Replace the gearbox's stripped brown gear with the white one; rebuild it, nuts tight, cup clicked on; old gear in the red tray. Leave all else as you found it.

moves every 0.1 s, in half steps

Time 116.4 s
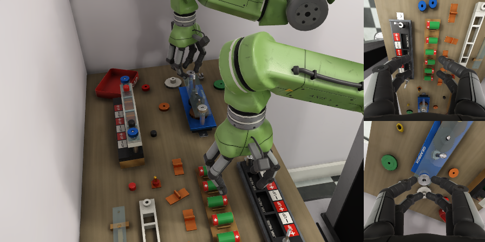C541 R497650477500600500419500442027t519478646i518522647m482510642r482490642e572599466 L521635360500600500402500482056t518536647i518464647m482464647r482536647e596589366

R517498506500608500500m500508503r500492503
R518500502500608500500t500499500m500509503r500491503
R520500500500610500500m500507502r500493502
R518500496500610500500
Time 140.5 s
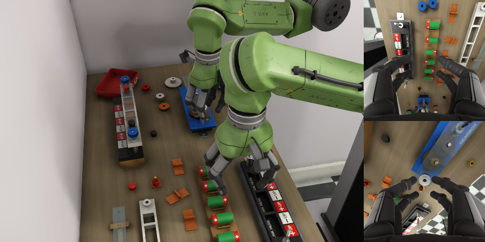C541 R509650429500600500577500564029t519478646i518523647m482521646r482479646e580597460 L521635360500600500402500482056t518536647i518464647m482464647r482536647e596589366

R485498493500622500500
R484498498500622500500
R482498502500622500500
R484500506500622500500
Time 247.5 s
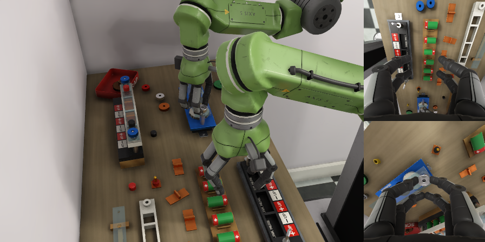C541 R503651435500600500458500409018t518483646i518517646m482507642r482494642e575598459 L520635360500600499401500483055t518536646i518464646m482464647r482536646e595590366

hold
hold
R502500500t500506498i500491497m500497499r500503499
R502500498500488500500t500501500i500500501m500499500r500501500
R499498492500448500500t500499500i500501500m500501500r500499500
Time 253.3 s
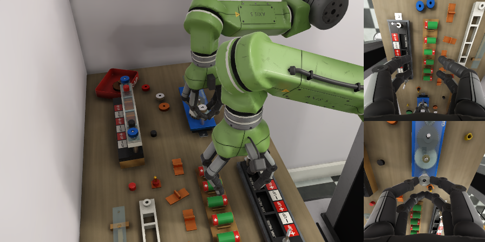C541 R507651429500600500598500518017t518484646i518517646m482505645r482496645e578595459 L520636360500600499401500483055t518536646i518464646m482464647r482536646e595590366

R484498500500620500500
R484498504500620500500
R487498507500616500500
R491498509500598500500
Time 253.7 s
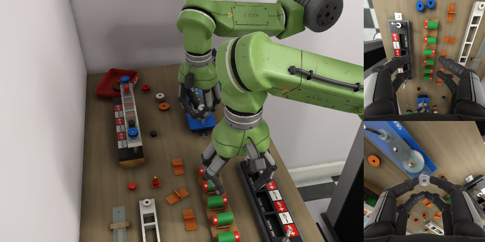C541 R504651430500600500580500440017t518484646i518517646m482505645r482496645e575596458 L520636360500600499401500483055t518536646i518464646m482464647r482536646e595590366

R493498509500578500500
R497498508500566500500
R497498508500564500500
R499498508500564500500t501523488i499467482
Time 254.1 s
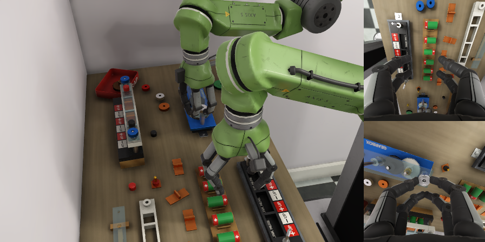C541 R503651431500600500544500410017t518484646i518517646m482505645r482496645e574597459 L520636360500600499401500483055t518536646i518464646m482464647r482536646e595590366

R499498508500562500500i499467482
R501498510500562500500i499467482
R501496510500562500500i499467482
R503498510500564500500i499467482
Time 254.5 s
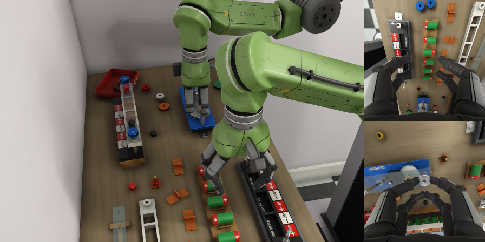C541 R502651433500600500501500400016t518484646i518517646m482505645r482496645e574598459 L520636360500600499401500483055t518536646i518464646m482464647r482536646e595590366

R503498510500564500500i498467482
R503496510500564500500i498467482
R505496508502558500500i498467482
R503498506502538500500i498467482
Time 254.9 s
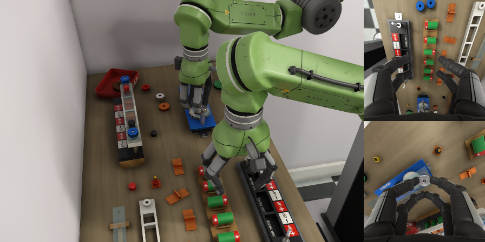C541 R503651435500600500460500408016t518484646i518517646m482505645r482496645e575598459 L520635360500600499401500483055t518536646i518464646m482464647r482536646e595590366

R502498502500516500500i498467482
Ri498467482
Ri498467482
Rt501518492i499474488m500476485r500525485
Rt500506498i499491497m500491496r500509496
Rt500499500i500501500m500501500r500499500
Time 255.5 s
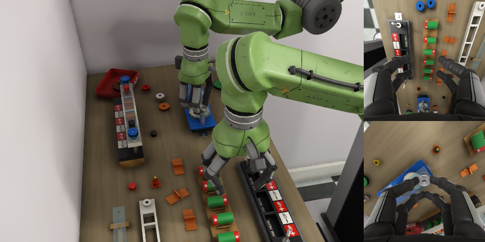C541 R503651435500600500457500410018t518483646i518517646m482506646r482495646e575598459 L520635360500600499401500483055t518536646i518464646m482464647r482536646e595590366

Rt500499500i500501500m500501500r500499500
Rt500499500i500501500m500501500r500499500
Rt500498500i500502500m500502500r500498500
Rt500495500i500505500m500507500r500493500
Rt501493500i500507500m500513500r500487500
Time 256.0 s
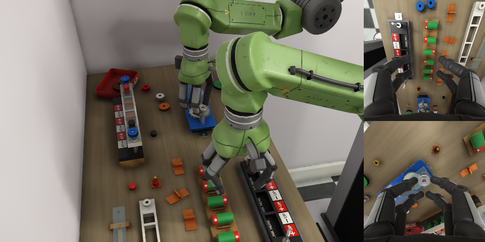C541 R503651435500600500457500410027t518478646i518522646m482511646r482490646e575598459 L520636360500600499401500483055t518536646i518464646m482464647r482536646e595590366

Rt501495500i500504500m500512500r500487500
Rt501499500i500501500
R502498500500492500500t500503500i500498500m500504500
R499498494500452500500
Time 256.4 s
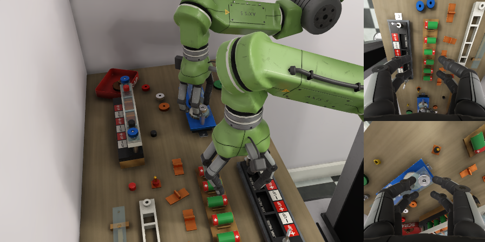C541 R503651435500600500462500408031t519477646i518524646m482521646r482479646e575598459 L520636360500600499401500483055t518536646i518464646m482464647r482536646e595590366

R499498486500406500500i500498500r500499500
R500500482500380502500
R506500481500376500500
R510498483500376500500
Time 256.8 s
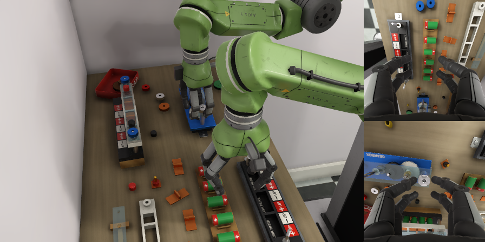C541 R503651431500600500542500409028t518478646i518522646m482522646r482478646e574597459 L520636360500600499401500483055t518536646i518464646m482464647r482536646e595590366

R513498485500376500500
R517500488500376500500
R517500490500376500500
R520498494498376500500
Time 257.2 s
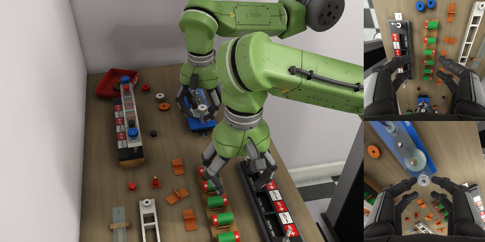C541 R506651429500600500597500474028t518478646i518522646m482522646r482478646e576596459 L520636360500600499401500483055t518536646i518464646m482464647r482536646e595590366

R520498498498384500500
R514500501500424500500
R506500501
R502498500500494500500
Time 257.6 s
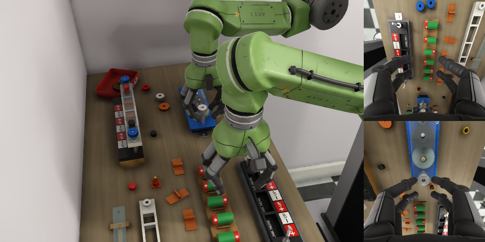C541 R508651429500600500598500518028t518478646i518522646m482522646r482478646e578596459 L520635360500600499401500483055t518536646i518464646m482464647r482536646e595590366

hold
hold
Rt500502500i500498500m500498500r500502500
Rt500505500i500495500m500496500r500504500
hold
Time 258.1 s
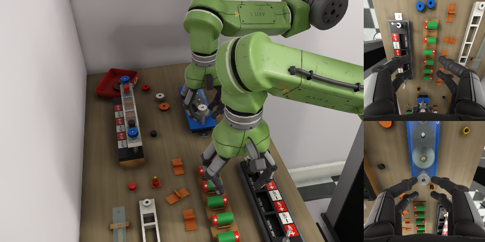C541 R508651428500600500598500519025t518480646i518521646m482520646r482480646e578595459 L520636360500600499401500483055t518536646i518464646m482464647r482536646e595590366

Rt500499500i500495500m500496500r500504500
Rt500499500i500500501m500496500r500504500
R502500502i500501500m500496501r500504501
Rm500496501r500504501
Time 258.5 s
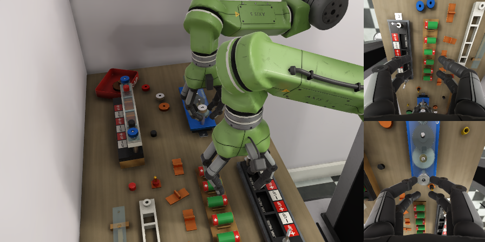C541 R508651429500600500598500519024t518479647i518519647m482516646r482484646e578595459 L520636360500600499401500483055t518536646i518464646m482464647r482536646e595590366

Ri500500499m500495500r500505500
Rm500494500r500506500
Rm500494500r500506500
Rm500495500r500506500
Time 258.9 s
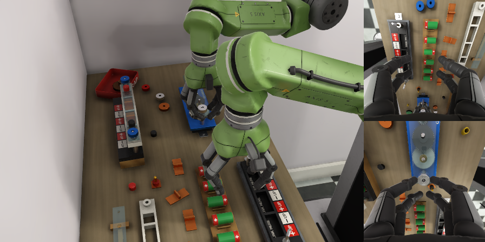C541 R508651429500600500598500519024t518479647i518519646m482510647r482490647e578596459 L520636360500600499401500483055t518536646i518464646m482464647r482536646e595590366

Rm500494500r500506500
Rt500510497i500487496m500487494r500513494
Rt500520492i500474489m500475485r500524485
R500498500500504502500t500526488i500465482m500467477r500533477
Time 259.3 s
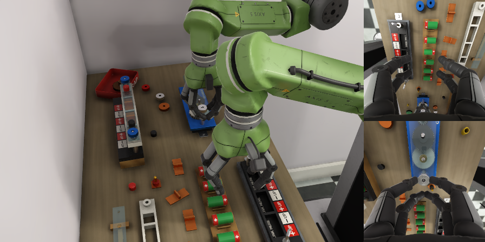C541 R508651429500600500598500519019t518481646i518517646m482505646r482495646e578596459 L520636360500600499401500483055t518536646i518464646m482464647r482536646e595590366

R496498500500524502500i500467482
R494498501500546500500i500466482
R492498501500558500500
R492498503500560500500
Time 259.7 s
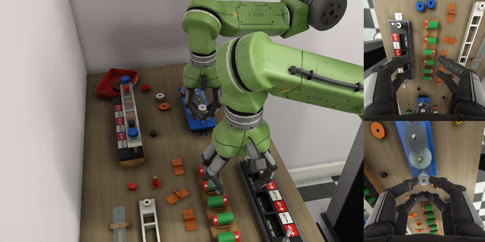C541 R507651428500600500600500493018t518482646i518516646m482505646r482495646e577596459 L520636359500600499401500483055t518536646i518464646m482464647r482536646e595590366

R492498505500562500500
R493498509500562500500
R493498509500560500500
R493498507500560500500
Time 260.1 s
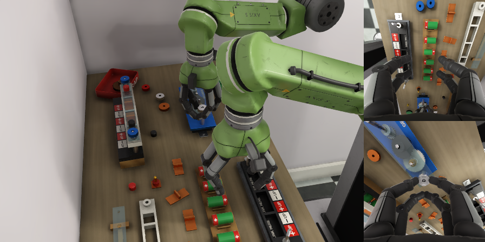C541 R505651429500600500588500452017t518483646i518516646m482505646r482495646e576596459 L520635360500600499401500483055t518536646i518464646m482464647r482536646e595590366

R492498505500560500500
R495498507500560500500
R495498509500560500500
R495498509500562500500
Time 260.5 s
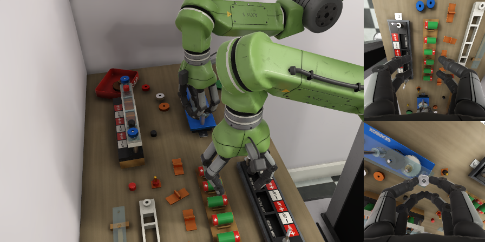C541 R503651430500600500560500420017t517483646i518516646m482505646r482495646e575597459 L520636360500600499401500483055t518536646i518464646m482464647r482536646e595590366

R497498508500562500500
R497498510500562500500
R499500510500562500500
R497498510500558500500i499466481
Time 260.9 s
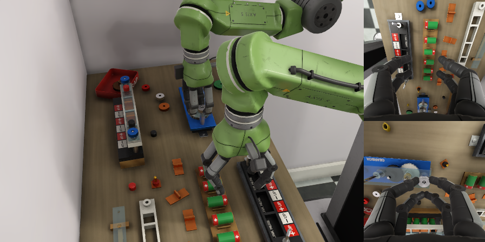C541 R503651432500600500521499402016t518484646i518516646m482505646r482495646e575597459 L520635360500600499401500483055t518536646i518464646m482464647r482536646e595590366

R493498507502546502500i499466481
R492498505502530502500i499467482
R490498503500522502500i499467482
R490498505500520502500i499467482
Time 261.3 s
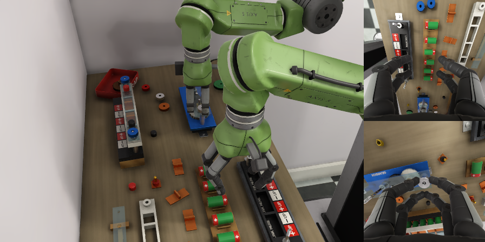C541 R504651433500600500497500400016t518484646i518516646m482505646r482495646e575598459 L520635359500600499401500483055t518536646i518464646m482464647r482536646e595590366

R492498505500522502500i499467482
R496498504500520500500i499466481
R498498502500512500500i499466481
R498498502i499466481
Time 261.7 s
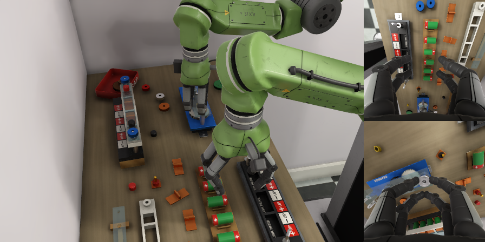C541 R503651434501600500484500401016t518484646i518516646m482505646r482495646e575598459 L520635360500600499401500483055t518536646i518464646m482464647r482536646e595590366

Ri499466481
Ri499466481
R502500500500500500500i499466481
Ri499466481
Ri499466481
Ri499466481
Rt501522490i498466481
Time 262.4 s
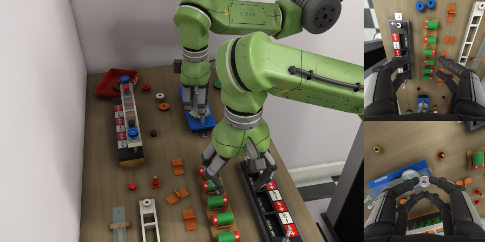C541 R503651434501600500484500401017t518483646i518516646m482505646r482495646e575598459 L520635360500600499401500483055t518536646i518464646m482464647r482536646e595590366

Ri498466481
Rm500470479r500531479
Rr500530479
Rt500522490i500467482m500472480r500528480
Rt500511496i500483493m500487492r500513492
Rt500499500i500499500m500503500r500497500
Ri500501500m500505501r500495501
Rt500499500i500501500m500505501r500495501
Rt500499499i500502499m500505500r500495500
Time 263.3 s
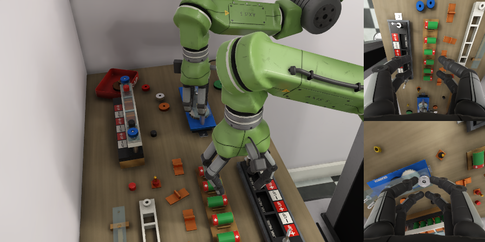C541 R503651434501600500484500401021t518481646i518518647m482509646r482491646e575598459 L520636360500600499401500483055t518536646i518464646m482464647r482536646e595590366

Rt500497500i500503500m500504500r500496500
Rt500493500i500506500m500511500r500489500
Rm500512501r500488501
Rt500497501i500502501
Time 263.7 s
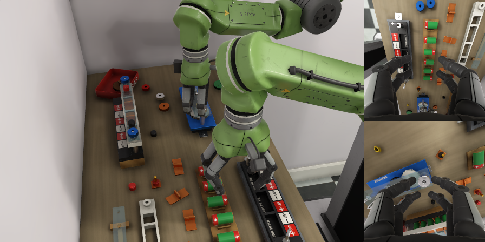C541 R503651434501600500483500401032t518475646i518523646m482518646r482482646e575598459 L520635360500600499401500483055t518536646i518464646m482464647r482536646e595590366

Rt500502500i500499500
R502498496500470502500t500504500
R499498490500422502500t500503500
R500498484500390500500
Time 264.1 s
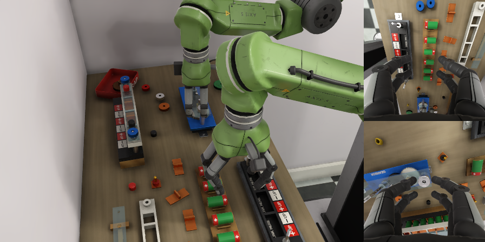C541 R503651433500600500508500400029t518478646i518522646m482523647r482477647e575598459 L520636360500600499401500483055t518536646i518464646m482464647r482536646e595590366

R504498483500380500500r500501500
R513498485500378500500m500499500
R517498486500378500500
R517498490500378500500
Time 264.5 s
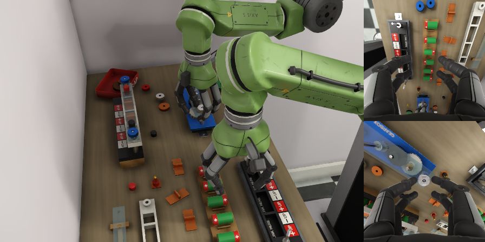C541 R504651430500600500580500440028t518478647i518522646m482523647r482478647e575596458 L520636360500600499401500483055t518536646i518464646m482464647r482536646e595590366

R520500494498376500500
R520500498498378500500
R520500502500378500500
R519498506500378502500
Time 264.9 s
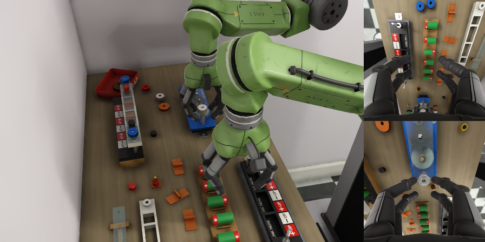C541 R508651429500600500597500522028t518478647i518522646m482522647r482478647e578595459 L520635360500600499401500483055t518536646i518464646m482464647r482536646e595590366

R519498508500378502500
R515498509500408500500
R509500505500454500500
R502500502500488500500
